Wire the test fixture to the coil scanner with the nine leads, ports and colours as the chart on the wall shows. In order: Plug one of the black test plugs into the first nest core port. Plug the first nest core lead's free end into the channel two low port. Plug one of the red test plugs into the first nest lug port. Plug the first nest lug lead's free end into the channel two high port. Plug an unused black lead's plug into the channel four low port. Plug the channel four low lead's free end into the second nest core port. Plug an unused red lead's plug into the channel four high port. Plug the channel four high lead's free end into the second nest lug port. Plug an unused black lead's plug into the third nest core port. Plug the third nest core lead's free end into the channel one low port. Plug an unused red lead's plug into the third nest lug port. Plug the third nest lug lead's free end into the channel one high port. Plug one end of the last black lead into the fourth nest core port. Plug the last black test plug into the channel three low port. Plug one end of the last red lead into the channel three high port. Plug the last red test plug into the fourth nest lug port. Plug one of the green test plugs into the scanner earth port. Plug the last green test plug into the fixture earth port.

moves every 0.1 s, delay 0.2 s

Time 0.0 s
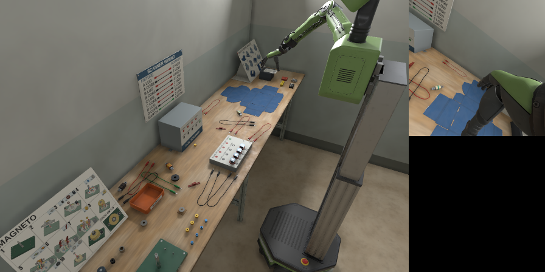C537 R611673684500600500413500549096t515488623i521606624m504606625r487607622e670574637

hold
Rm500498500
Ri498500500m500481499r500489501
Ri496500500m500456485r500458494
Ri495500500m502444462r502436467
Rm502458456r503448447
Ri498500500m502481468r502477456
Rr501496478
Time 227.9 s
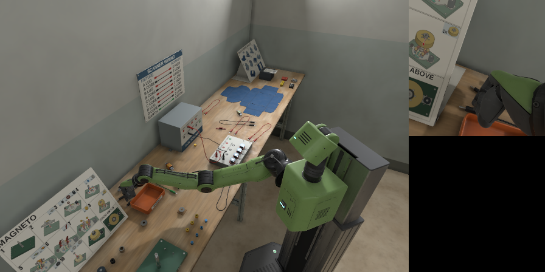C537 R403748461487597479416501555000t521544580i518548625m506544574r490540566e501721465

R491484524500502501500
R492486523500502501500
R494488519500502501500
R496490515
R498494509
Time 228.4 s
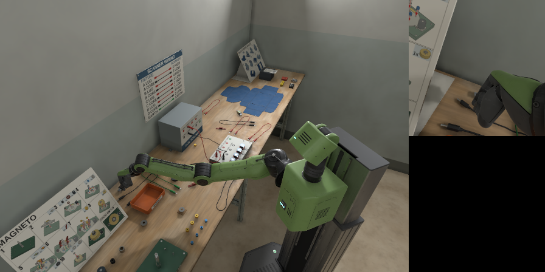C537 R399740472486597481418500557000t521544580i518548625m506544574r490540566e498711469

hold
hold
hold
hold
Rt500500502i499503501
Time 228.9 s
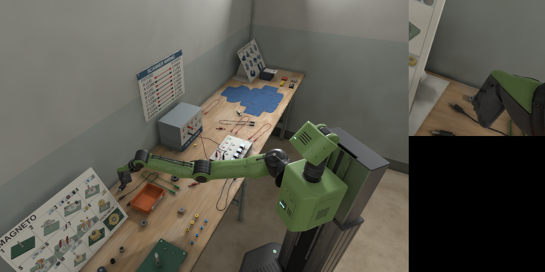C537 R398738474486597481418499558000t521544580i518548625m506544574r490540566e497709469

Rt499498518i498517504
R500500500t497481538i497538504
Rt495458541i498544501
Rt495448525i500541496
Rt497463507
Rt499481498
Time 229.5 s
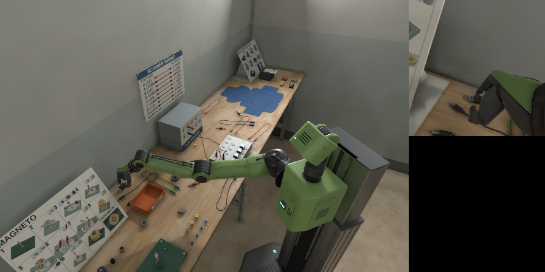C537 R398738474486597481418499558046t516508626i515594627m506544574r490540566e497709469

Rt500493498
Rt500496499
hold
hold
hold
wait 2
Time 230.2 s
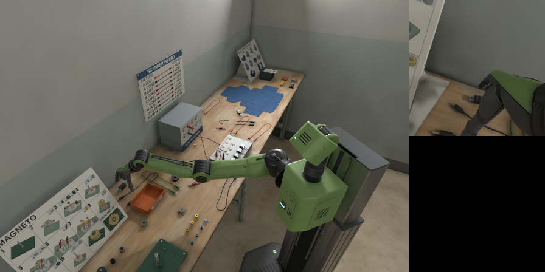C537 R398738474486597481418499558072t515488623i515605624m506544574r490540566e497709469

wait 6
Rt500503501i500494501
Rt500512501i500484500
Rt500513501i500484497
Rt500512500i500486491
Rt500508496i501487483
Rt500510490i501489486
Rt501512483i501490492
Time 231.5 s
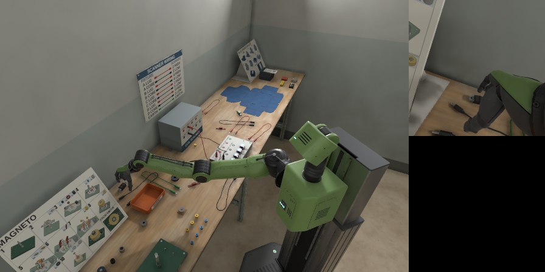C537 R398738474486597481418499558044t515504624i516582616m506544574r490540566e497709469

Rt501510486i501490499
Rt501510491i501489500
Rt500510497i500495500
Rt501512499i500496500
Rt500502499i501497499
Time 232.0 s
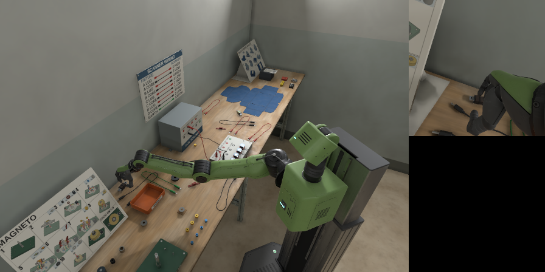C537 R398738474486597481418499558020t517520607i517566608m506544574r490540566e497709469

Rt500496500i500498500
Rt500500499
Rt500503500
hold
Rt500504500
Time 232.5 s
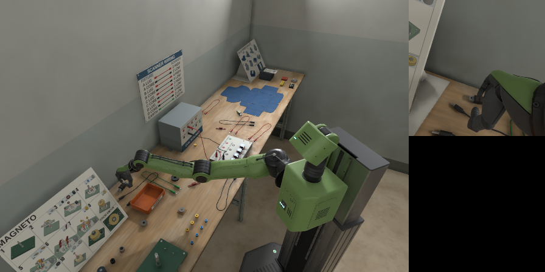C537 R398738474486597481418499558014t517525606i517565608m506544574r490540566e497709469

Rt500506498i501494497m500500499r500500499
Rt500501500i500500499m500500501r500500501
Rt501500500i500501500m500500501
Rm500500501r500500501
hold
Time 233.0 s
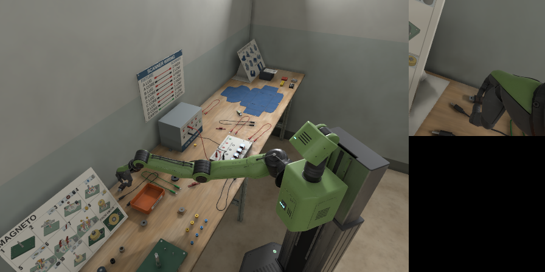C537 R398738474486597481418499558009t517529606i518564607m506543574r490540566e497709469

hold
R500501500
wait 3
R501501500
R501502500
R500502500
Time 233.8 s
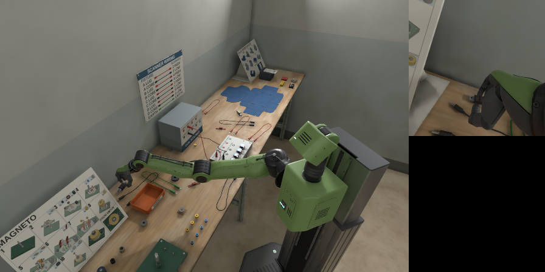C537 R398739474486597481418499558010t518529606i518565607m506543575r490540567e497710469

R500502500
R500502500
R500503500500500500500
R500503500
R500504500
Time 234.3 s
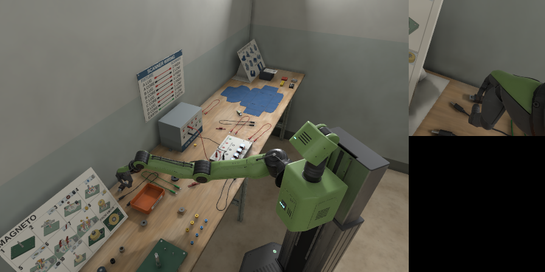C537 R398740474486597481418499558010t518529606i518565607m506543575r490540567e498710469

R500504500
R500505499
R500506499
R501507500
R501507500
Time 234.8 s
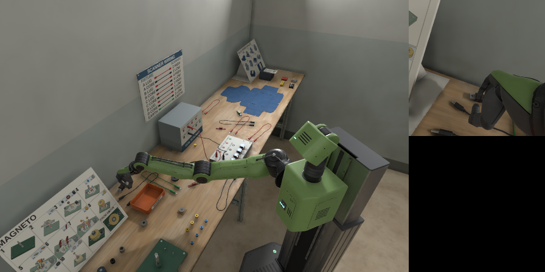C537 R398742474486597481418499558010t518529606i518565607m506543575r490540567e498711469

R500507500
R500505500500500500500
hold
R500500500
hold
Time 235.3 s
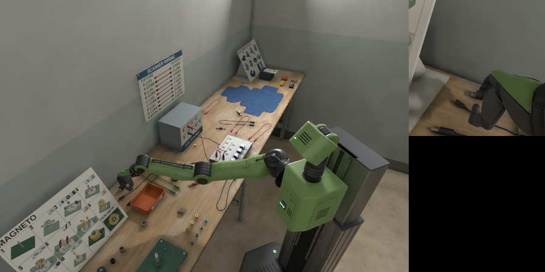C537 R398746474486597482418499558010t518529606i518565607m506543575r490540567e498713469

R500500499
R497505494499500501500
R492511488498499501500
R490515486497498501500
R491516487497498502500
R494515490498499502500
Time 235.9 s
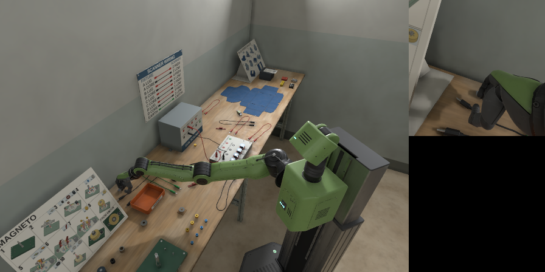C537 R395750470485596478417500556010t518529606i518565607m506543575r490540567e497710467

R497512494498500502500
R499508497
hold
hold
hold
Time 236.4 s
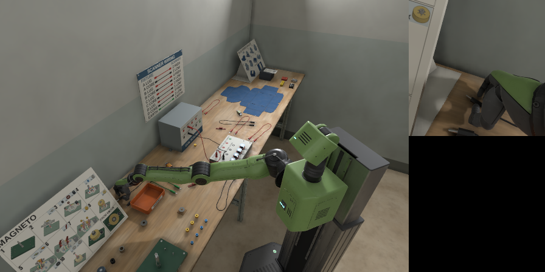C537 R393755467483595475417500556010t518529606i518565607m506543575r490540567e497708465

R500501500
R501503500
R502504499
R502504498501500499500
R502503498
R501503499
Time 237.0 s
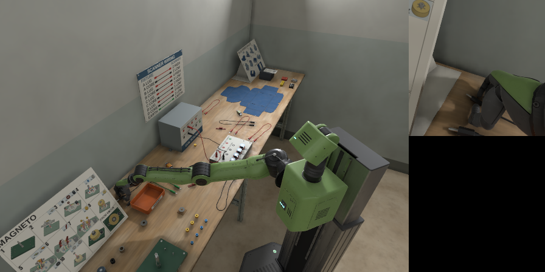C537 R394757466483596476417500556010t518529606i518565607m506543575r490540567e497710465

R500504500500500500500
R500504500
R500504500
R500505500
R500500500t499500501
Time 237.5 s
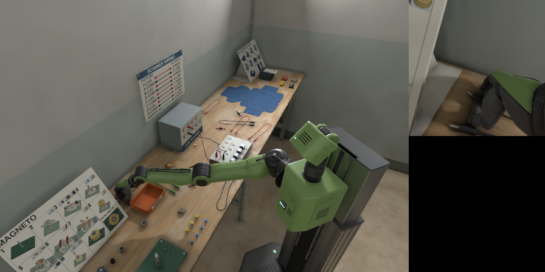C537 R394758466483596476417500556010t518529606i518565607m506543575r490540567e497710464

hold
hold
hold
R500501500t499500501
hold
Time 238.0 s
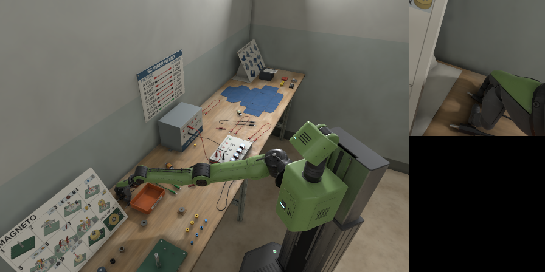C537 R394758466484596476417500556010t518529606i518565607m506543575r490540567e497710464

Rt499505500i500495500
Rt500505500
hold
Ri500495500
Ri501495500
Rt500501500i501495500
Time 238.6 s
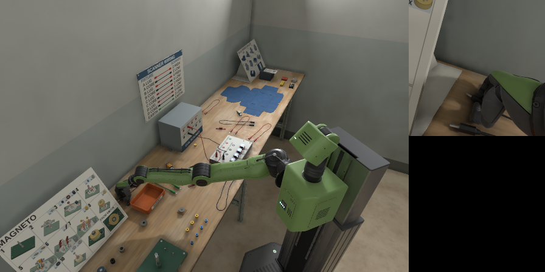C537 R394758466484596476417500556003t518534606i518561608m506543574r490540567e497710464

Rt500501498i500497498r500500499
Rt501509495i502491494m500500497r500500497
Rt502516491i503486490
Rt502517490i503485490m500500497r500500497
Rt502515492i502486492m500500497r500500497
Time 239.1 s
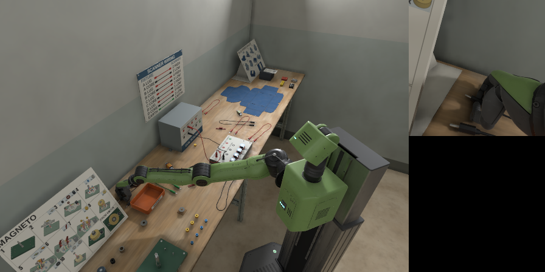C537 R394758466484596476417500556000t518535605i519556607m506543573r490540565e497710464

Rt501510495i501490495m500500497
Rt501506498i501493497m500500497r500500497
Rm500500497r500500497
Rt501507497m500500497
Rm500500497r500501497
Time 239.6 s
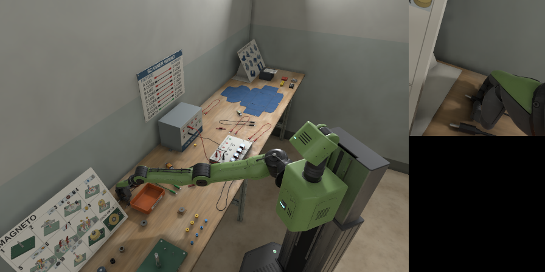C537 R394758466484596476417500556000t518536605i519556607m506543568r490541560e497710464

hold
Rm500501497r500501498
hold
Rr500501499
hold
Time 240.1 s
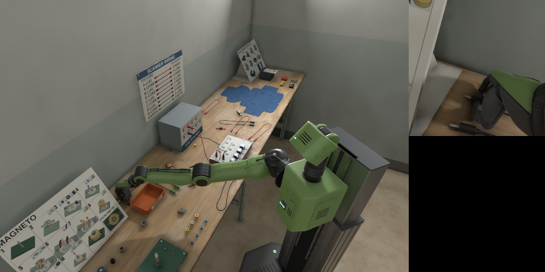C537 R394758466484596476417500556000t518536605i519556607m506544564r490542557e497710464

hold
R500497499e500497500
R500490499e500491500
R500483500e500485500
R501477500e500482501
R501474500e500480501
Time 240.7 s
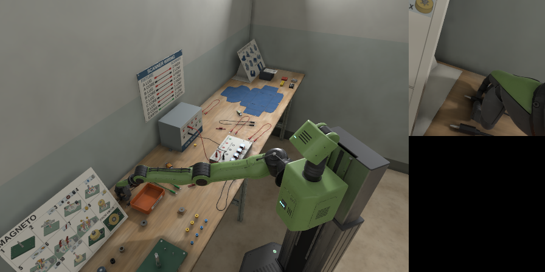C537 R394755466484596476417500556000t518536605i519556607m506544563r490542556e497707464

R500476500e500479500
R500480500e500480500
R500481500e500480500
R500480500e500480500
R500481500e500480500
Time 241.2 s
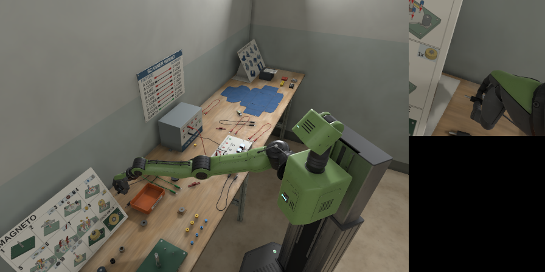C537 R394743466484596476417500556000t518536605i519556607m506544563r490542556e497696465

R500481500e500481500
R500482500e500482500
R501482500e500483500
R501480500e500481500
R500479500e500479500
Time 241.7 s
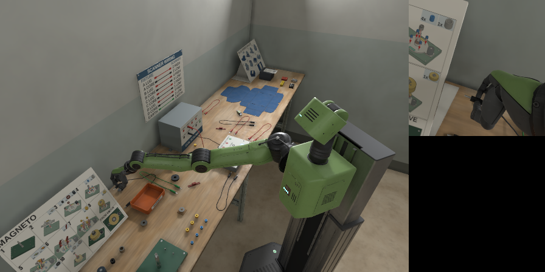C537 R394732466484596476417500556000t518536605i519556607m506544563r490542556e497685465

R500480500e500480500
R500482500e500481500
R500485500t502507497m500501500r500501500e500482500
R500491499e500486499
Re500493499
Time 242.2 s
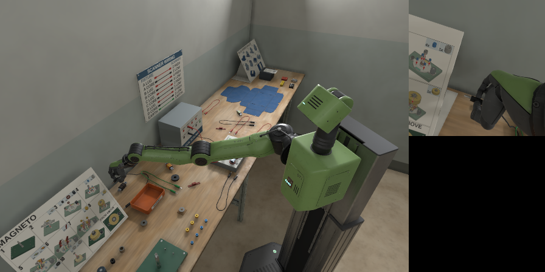C537 R394722466484596476417500556000t518536605i519556607m506545563r490543556e497674465

hold
R500500500
hold
hold
hold
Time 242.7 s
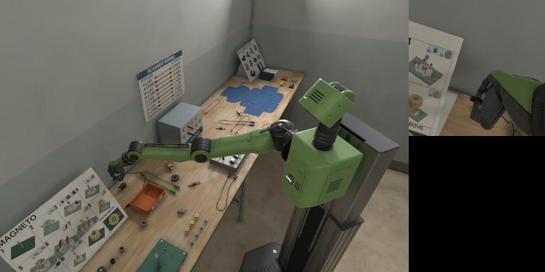C537 R394721466484596476417500556001t518535605i519556607m506545563r490543556e497673464

hold
R500496500497504501500
R500493501494508501500
R500491502492511502500
R500488502491513503500
R500488502490515503500
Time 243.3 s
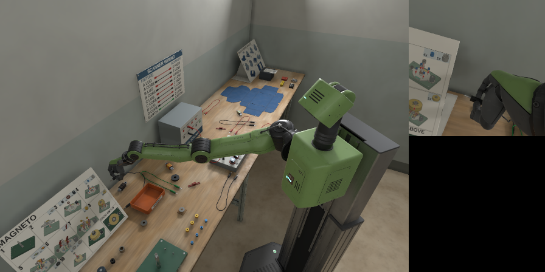C537 R394719466481594472422502562001t518535605i519556607m506545563r490543556e498674465

R500488502489515503500
R501488501489515503500
R502488501490515504500
R502487501490514504500
R501486501489514504500
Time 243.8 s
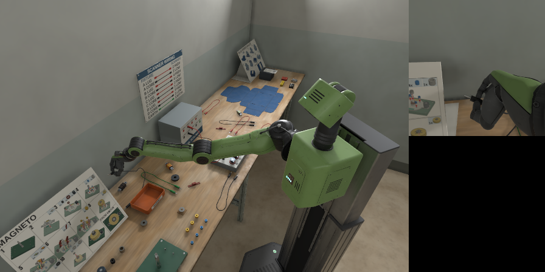C537 R394712467466586461442513580001t518535605i519556607m506545563r490543556e499679467

R502487500489514505500
R503487500489514505500
R503486500489514505500
R503485499489514506500
R503486499489513507500
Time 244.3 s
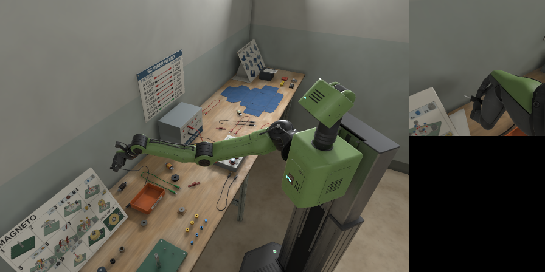C537 R394704467447573457463526589001t518535605i519556607m506545563r490543556e501683469

R503485499489513507500
R503483498488512507500
R503483498488511508500
R503483497488511509500
R504482497488511509500
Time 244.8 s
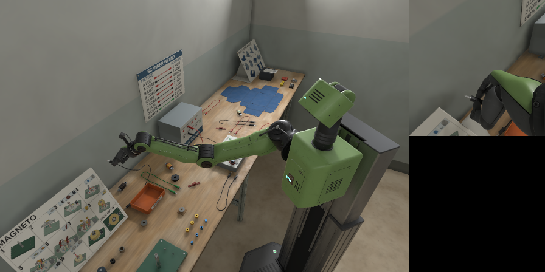C537 R395695467428556458481542589001t518535605i519556607m506545563r490543556e503687470

R504481497488510510500
R504479497488509511500
R504478496488508511500
R504476496488507512500
R505475497488506513500t503507497
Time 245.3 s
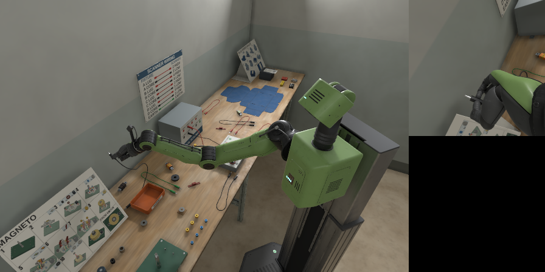C537 R397684465412531463488559580001t518535605i519556607m506545563r490543556e506691472

R505474497488505513500
R505471497489504514500
R505469497490502515500
R506465498491501516500
R506461500493500517500
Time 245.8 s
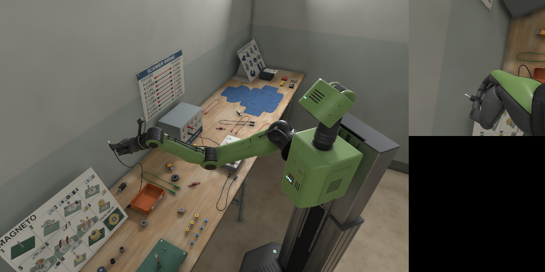C537 R399668464405501469479572566001t520535605i519556607m506545563r490543556e508693474

R506458501496498518500
R507456500499497518500
R507455500501496518500
R507454501504496518500
R508453502507496518500
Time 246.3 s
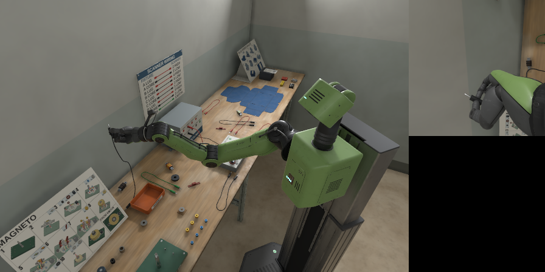C537 R403644464411468467454566559001t520535605i519556607m506545563r490543556e508692479

R508453502508497517500
R507455502509498516500
R507456503510499516500
R507456503510500515500
R507457503511501515500
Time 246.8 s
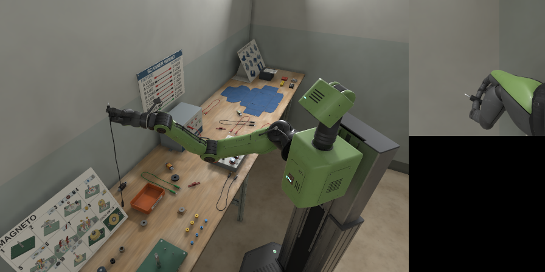C537 R407618465427447457433539563001t520535605i519556607m506545563r490543556e506687482

R508457504511502515500
R508458504510502515500t500508497i501491495
R507460504510503515500t500507497i501492496
R507462504510504514500
R506467503508504512500
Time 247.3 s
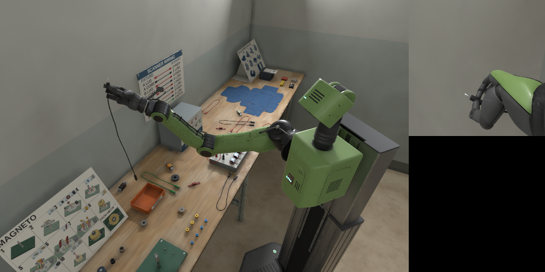C537 R412595466443438447428506570001t519535606i519556607m506545563r490543556e502679482

R505473503506504510500
R504480503505503507500
R503486502503502505500
R502492501
hold
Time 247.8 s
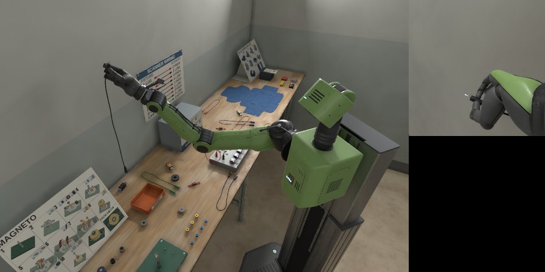C537 R415580468451435442435483574001t519535606i519556607m506545563r490543556e500672481

R500500500500500500500
R500500500
hold
hold
hold
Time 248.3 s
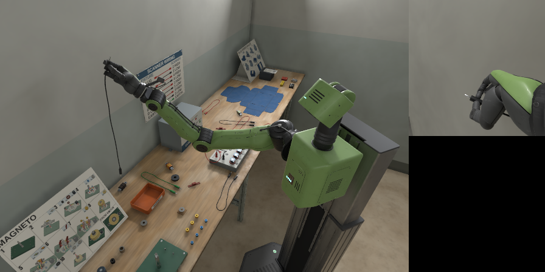C537 R415579468452434442435482574001t519535606i519556607m506545563r490543556e500672480

hold
hold
hold
hold
hold
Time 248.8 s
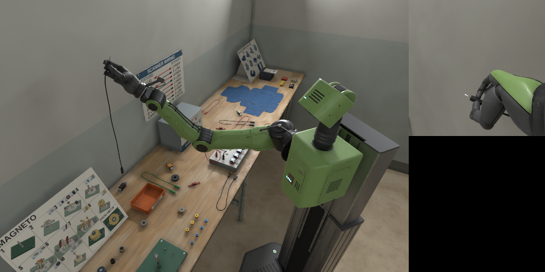C537 R415579468452434442435482574001t519535606i519556607m506545563r490543556e500672480

hold
hold
hold
hold
hold
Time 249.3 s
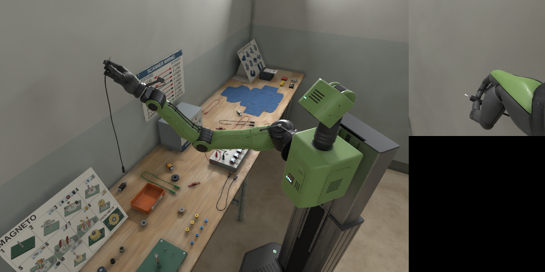C537 R415579468452434442435482574001t519535606i519556608m506545563r490543556e500672480

hold
hold
hold
hold
hold
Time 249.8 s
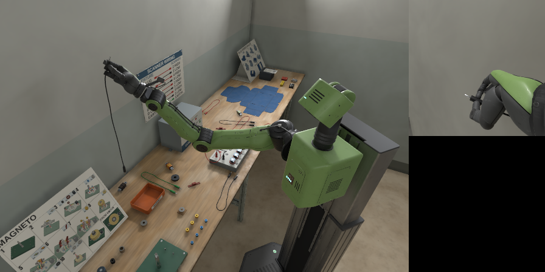C537 R415579468452434442435482574001t519535606i519556608m506545563r490543556e500672480

hold
hold
hold
hold
hold
